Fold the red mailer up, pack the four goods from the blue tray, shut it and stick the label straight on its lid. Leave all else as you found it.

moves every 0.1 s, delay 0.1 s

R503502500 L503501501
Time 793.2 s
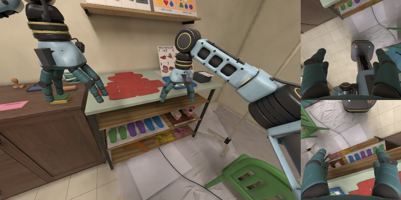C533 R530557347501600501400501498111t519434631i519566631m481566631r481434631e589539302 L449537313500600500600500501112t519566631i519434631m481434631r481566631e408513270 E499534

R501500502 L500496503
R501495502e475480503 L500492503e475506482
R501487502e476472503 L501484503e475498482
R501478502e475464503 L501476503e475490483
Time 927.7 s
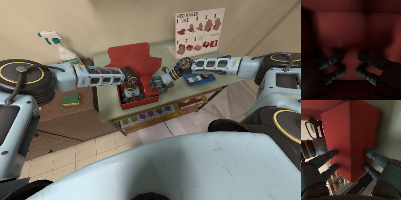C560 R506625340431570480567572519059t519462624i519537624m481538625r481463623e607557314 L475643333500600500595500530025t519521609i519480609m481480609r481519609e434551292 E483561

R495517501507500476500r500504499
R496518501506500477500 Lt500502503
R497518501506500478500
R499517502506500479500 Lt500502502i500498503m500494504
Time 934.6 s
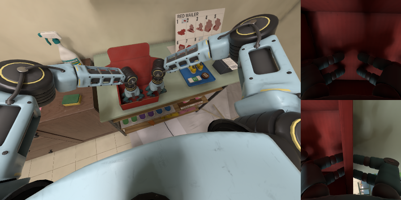C560 R510638341499600500596501528008t519484610i519509601m481509602r481485611e580544328 L475644333500600500595500530024t519520609i519480609m481480609r481520609e434551292 E483561

R501510504501499496500t500502498i500495493m500496493r500506496 L500504501
R501514502i500496495m500497495r500505497
R502518502501500497500t500501499i500497496m500497496r500504498 Lt500499500
R503522501m500497496r500503498e472510505 Lt500499499m500497502
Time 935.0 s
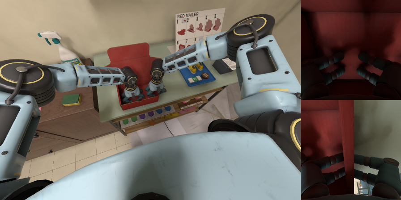C560 R510639342502600501596498529008t519485608i519509601m481510602r481486609e578545328 L475643333500600500595500530026t519522610i519479611m481479611r481521611e434551292 E483561

R503522501i500498496r500502499e474514505
R503519500i500498497m500498497e478512504 L500505501m500497501r500501500
Rt500502497i500502503m500502503r500505495e476511505 Li500500499
R503517500t500506496i500498502m500498502r500509494
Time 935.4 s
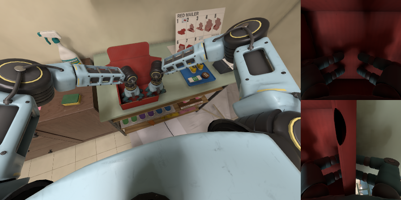C560 R510642342503600501596497528007t519485608i519509602m481510602r481487608e578548329 L475643333500600500595500530025t519521609i519479611m481479611r481521611e434550292 E483561

Rt500506497i500497502m500497502 Lm500498500r500500499
Rr500506497
Lm500499500r500499499
Rt500502499
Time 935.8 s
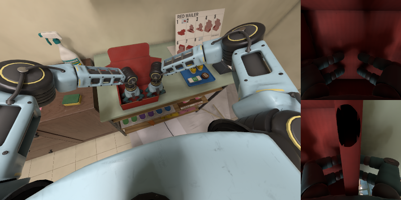C560 R510643342503600502596497528003t519490606i519510604m481510605r481491606e578549329 L476644333500600500595500530025t519520609i519480609m481479609r481521609e434551292 E483561

Li500500499
hold
Rt500503498i500495498m500494498r500507495
Rt500507496i500490494m500490494r500512491 Lm500500501
Rt500507495i500489493m500489493r500512490
hold
R504514500
R504509500499500500500
R503503500499500501500
R503499500499500502500
R503496500499500502500 Lm500500501
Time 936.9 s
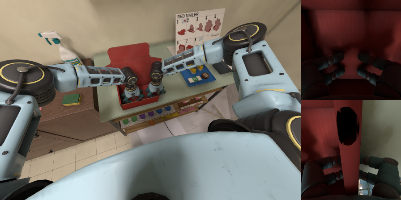C560 R510642342502600501596498528003t519490606i519509605m481510605r481490607e579549328 L476644333500600500595500530025t519520609i519480609m481479609r481520609e434551292 E483561

hold
hold
hold
Lt500500501m500500501
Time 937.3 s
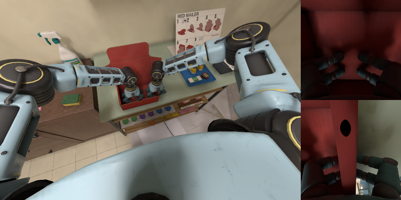C560 R510641341501600500596499528003t519489606i519509605m481510605r481490607e580548327 L476643332500600500595500530025t519520609i519480609m481480609r481520609e434550291 E483561

hold
Lt500499501r500500501
Rt500505496i500492495m500492495r500510492 L500502502
Rt500502498i500497498m500497498r500504497 L500492502
R502499501t500499500i500501500m500501500r500499500 L500478502
R501491500t500497500i500503500m500503500r500497500 L500459501m500500499
R501483500t500495500i500505500m500505500r500495500 L499443499
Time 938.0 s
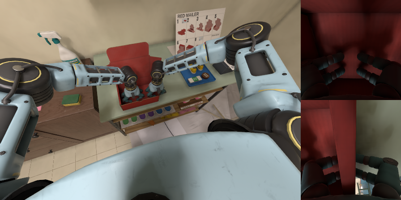C560 R510641341501600500596499528006t519488607i519510606m481511606r481489608e581548327 L476639332500600500595500530024t519519610i519480609m481480610r481520610e433547291 E483561

R501476500t500487501i500514502m500514502r500485500 L488430492
R501474500t500486502i500514503m500513503r500485501 L474424484t500501500
R501481500t500491502i500510503m500510503r500490501 L455430471r500500499
Rt500497501i500505502m500504502 L439441461e416459432
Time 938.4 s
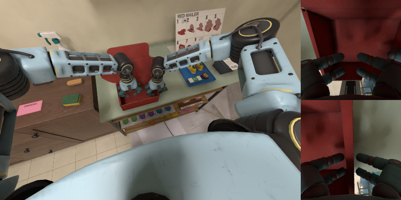C560 R510633341500600500596499528030t519476608i519522608m481523608r481476609e583544326 L471618329500600501595500530024t519520610i519480609m481480609r481520610e422533285 E483561

Rt500499501r500499501 L429450453e413469418
Ri500501501 L425454450e416481406
R502501501 L425456448e422494397
L424457448e430508391
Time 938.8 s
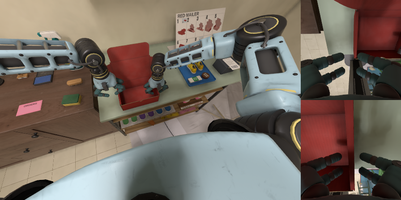C560 R510631341501600500596499528034t519475610i519525609m481525609r481475610e584544326 L449601316501600502595499530025t519520610i519480609m481480609r481520609e402523264 E483561

L424457448e440521387
L426458449
L435463454
L447469462
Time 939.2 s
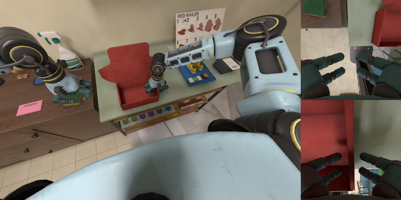C560 R510631341501600500596499528034t519475610i519525609m481525609r481475610e584544326 L424588300501600502595499530025t519520610i519480609m481480609r481520609e388527237 E483561

L466480475
L482489487
hold
hold
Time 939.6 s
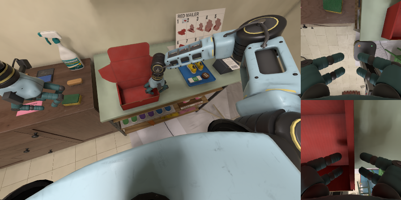C560 R510631341501600500596499528034t519475610i519525609m481525609r481475610e584544327 L413581291501600501595499530025t519520610i519480609m481480609r481520609e385532227 E483561

hold
hold
hold
hold
R502500501 L503499503
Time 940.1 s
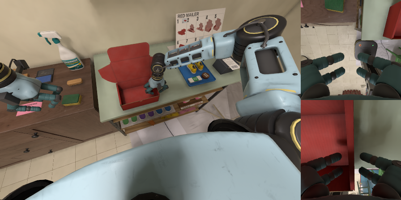C560 R510631341501600500596499528034t519475610i519525609m481525609r481475610e584544326 L412581291500600500595500530025t519520610i519480609m481480609r481520609e385532227 E483561

R503499500 L504498503
hold
hold
L503498502
hold
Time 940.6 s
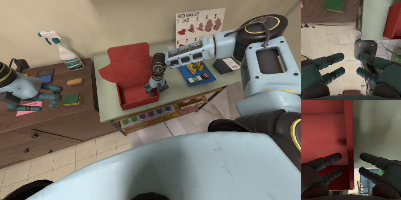C560 R510631341501600500596499528034t519475610i519525609m481525609r481475610e584544326 L413581291500600500595500530025t519520610i519480609m481480609r481520609e385531227 E483561

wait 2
R504479501
R508456501e490473499
R526436500e511463490
R547428498
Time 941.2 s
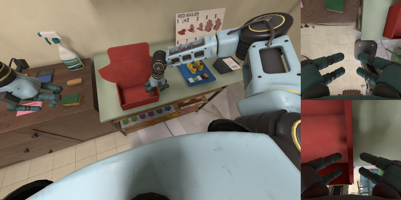C560 R511623341500600501596500528034t519475610i519525609m481525609r481475610e589539324 L413581291500600499595500530025t519520610i519480609m481480609r481520609e385531227 E483561

R567428496499500500500
R579431495
R585434495
R584436495
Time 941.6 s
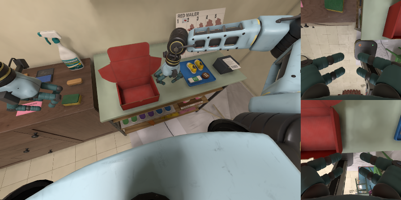C560 R530600340499600501596501528034t519475610i519525609m481525609r481475610e611536309 L413580291500600499595500530025t519520610i519480609m481480609r481520609e385531227 E483561

R576443495
R564453496
R544469498
hold
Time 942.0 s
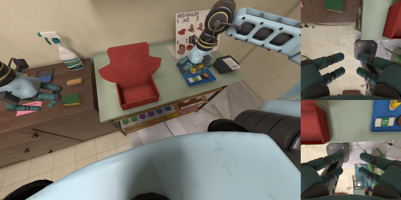C560 R552583338499600501596501528034t519475610i519525609m481525609r481475610e623543294 L413580291500600500595500530025t519520610i519480609m481480609r481520609e385531228 E483561

R512494501
hold
hold
hold
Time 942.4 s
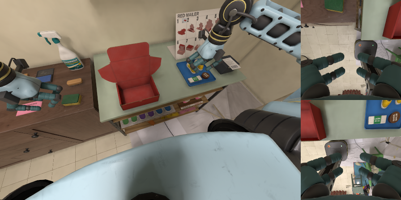C560 R556580338500600500596500528034t519475610i519525609m481525609r481475610e624543293 L413580291500600500595500530025t519520610i519480609m481480609r481520609e385531227 E483561

hold
hold
B502496501
B506485504
B511471507
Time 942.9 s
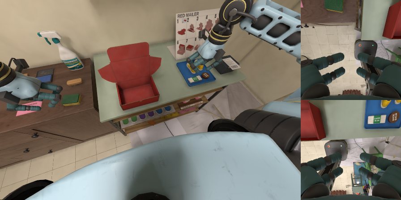C560 R556580338501600500596499528034t519475610i519525609m481525609r481475610e625543295 L413581291500600500595500530025t519520610i519480609m481480609r481520609e387531229 E483561

B514463509
B513466508
B508479505
hold
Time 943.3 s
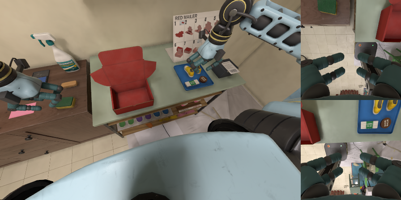C561 R555581337500600499596500528034t519475610i519525609m481525609r481475610e621543292 L412580290499600499595501530025t519520610i519480609m481480609r481520609e382532224 E483561

hold
hold
L504500501
hold
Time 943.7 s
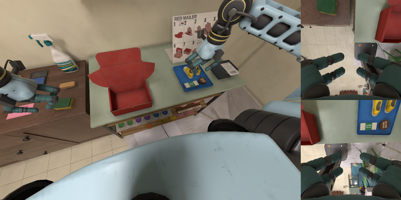C560 R554579337501600501596499529034t519475610i519525609m481525609r481475610e624543294 L412581290501600500595499530025t519520610i519480609m481480609r481520609e385533226 E483561

hold
hold
hold
hold
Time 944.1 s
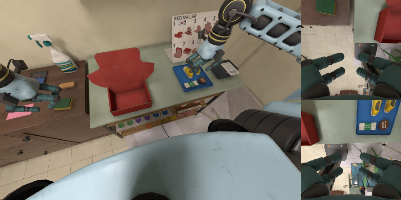C561 R554580336500600500596500528034t519475610i519525609m481525609r481475610e622543292 L411581290500600499595500530025t519520610i519480609m481480609r481520609e383533224 E483561

hold
hold
hold
hold
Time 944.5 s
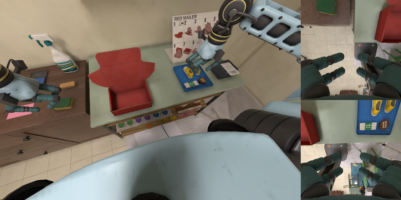C561 R555580337501600500596499528034t519475610i519525609m481525609r481475610e623543292 L412581290500600500595500530025t519520610i519480609m481480609r481520609e384533225 E483561

R502501498 L502501498 E497499
E481493
E458484
E442478
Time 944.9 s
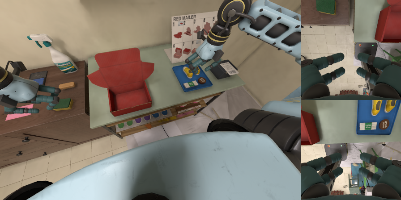C560 R551581338501600500595499532034t519475610i519525609m481525609r481475610e621543296 L410581286500600500594500533025t519520610i519480609m481480609r481520609e384533220 E481561

E446480
hold
hold
hold
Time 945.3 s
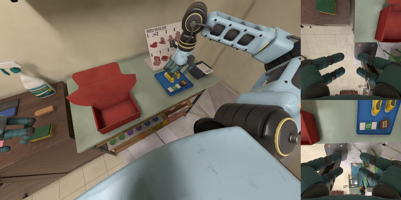C555 R530582345501600500587499550034t519475610i519525609m481525609r481475610e606545318 L402582266500600500586500551025t519520610i519480609m481480609r481520609e389535196 E469556

hold
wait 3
Rt500498503i500502503m500502503r500498503
Rt500490512i500511512m500511512r500490512
Rt500477519i500525520m500526520r500475520
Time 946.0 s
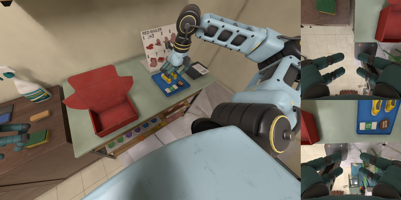C555 R528582345501600500586499551036t519473611i519526611m481526611r481473611e605545319 L401583265500600500585500552025t519520610i519480609m481480609r481520609e390535195 E468556

Rt500468518i500534519m500535519r500466518
Rt500470510i500530511m500530511r500470511
Ri500517504m500517504r500483504
Rt500492500i500510500m500509500r500490500
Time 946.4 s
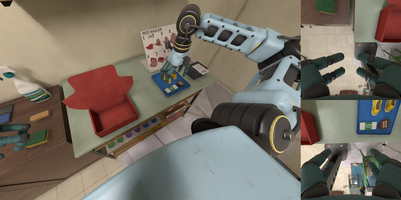C555 R528582345501600500586499551105t519439631i519560631m481560631r481440631e605545319 L401583265500600500585500552025t519520610i519480609m481480609r481520609e390535195 E468556

hold
hold
R506513511500514500500i500501500r500499500
R510525521500529500500t500506500i500494500m500494500r500507500
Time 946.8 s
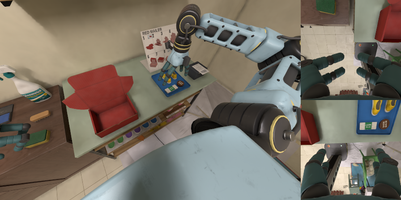C555 R528582345501600500586499551111t519434631i519566631m481566631r481434631e605545319 L401583265500600500585500552025t519520610i519480609m481480609r481520609e390535195 E468556

R515539532500545500500t500512500i500488500m500488500r500513500
R518547539500556501500t500512500i500488500m500488500
R519552543501562501500t500511500i500489500m500489500r500512500
R519554545501565500500t500511500i500489500m500489500r500512500
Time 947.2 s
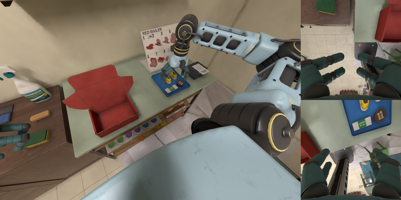C555 R532593354501600499600500507093t519446631i519555631m481555631r481445631e606547319 L401583265500600500585500552025t519520610i519480609m481480609r481520609e390535195 E468556

R519555546502565500500t500511500i500489500m500489500r500512500e478490520
R519554545502564500500t500511500i500489500m500489500r500512500e476492522
R517549541502558500500t500511500i500489500m500489500r500512500e477495521
R515541534501549500500t500504500i500489500m500490500r500505500
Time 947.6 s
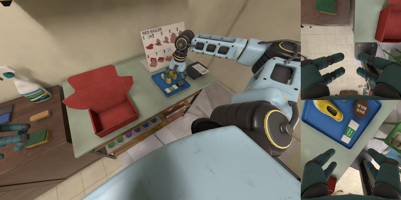C555 R538609368500600499581499441068t519459631i519544631m481543631r481458631e602547323 L401582265500600500585500552025t519520610i519480609m481480609r481520609e390535195 E468556

R509528523501533500500t500505500i500496500m500496500r500505500
Ri500495500m500496500r500503500
Rt500505499i500495499m500494499r500507499
R501503502t500501500i500498500m500498500r500502500
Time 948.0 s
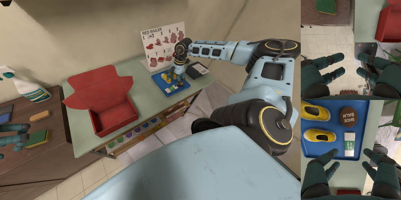C555 R541618374501600499555499416055t519465631i519536631m481536631r481464631e600548325 L401582265500600500585500552025t519520610i519480609m481480609r481520609e390535194 E468556

Ri500499500m500499500
Rt500499500
hold
hold
R499502501
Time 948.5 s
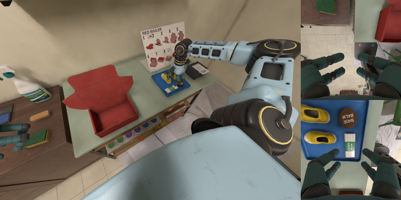C555 R541618375501600500554500416052t519465631i519534631m481534631r481466631e600548325 L401582265500600500585500552025t519520610i519480609m481480609r481520609e390535195 E468556

hold
hold
R499502501
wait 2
R501513502t500501500i500499500m500499500r500501500
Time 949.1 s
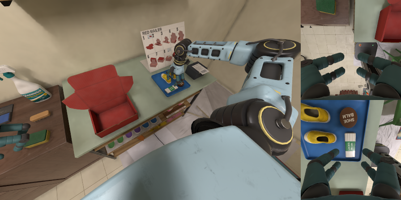C555 R540618375501600500554500416052t519465631i519534631m481534631r481466631e599548325 L401582265500600500585500552025t519520610i519480609m481480609r481520609e390535195 E468556

R501524503500499501500
R502538504
R501545504
R501545503
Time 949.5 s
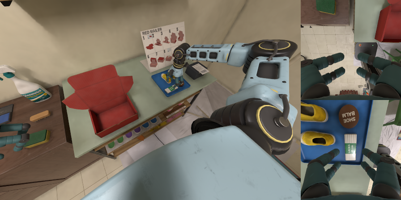C555 R541627375500600500555500416051t519466631i519534631m481534631r481466631e597550327 L401582265500600500585500552025t519520610i519480609m481480609r481520609e390535195 E468556

R500540502
R500531501
R500523501
R500515501
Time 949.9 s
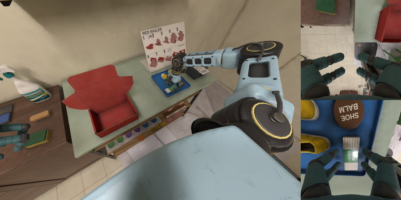C555 R541637376500600500555500416051t519466631i519534631m481534631r481466631e594552329 L401582265500600500585500552025t519520610i519480609m481480609r481520609e390535194 E468556

hold
hold
hold
Rt500512500i500488500m500488500r500512500
hold
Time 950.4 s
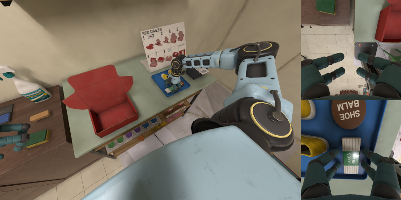C555 R541639376500600500555500416051t519467631i519534631m481533631r481467631e594552330 L401582265500600500585500552025t519520610i519480609m481480609r481520609e390535195 E468556

Rt500512500i500488500m500488500r500512500
Rt500503500i500497500m500491500r500509500
Rt500506498i500489497m500491497r500509497
Rt500511496i500480493m500482494r500517494
Rt500516494i500474490m500475490r500523491
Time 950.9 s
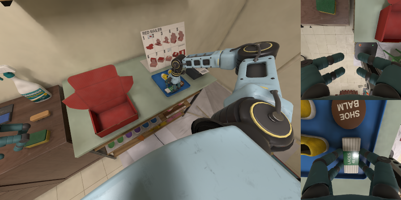C555 R541639376500600500555500416035t519475631i519527632m481526632r481475632e594552330 L401582265500600500585500552025t519520610i519480609m481480609r481520609e390535195 E468556

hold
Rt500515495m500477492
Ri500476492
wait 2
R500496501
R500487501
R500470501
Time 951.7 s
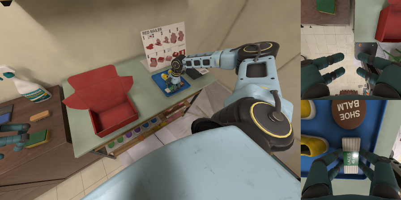C555 R541638376500600500555500416033t519476631i519525631m481525631r481476631e594552329 L401582265500600500585500552025t519520610i519480609m481480609r481520609e390535195 E468556

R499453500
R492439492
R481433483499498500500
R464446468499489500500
